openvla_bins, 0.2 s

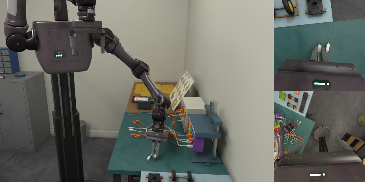R -199 -165 927, -1 96 29, -89 13 -44, 110. L 99 337 1201, -11 99 -9, -96 -8 26, 11. Base. Camera 706, 0 -96 -29

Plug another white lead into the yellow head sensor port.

128 128 128 128 128 128 255 129 97 121 128 126 128 0 128 128 128
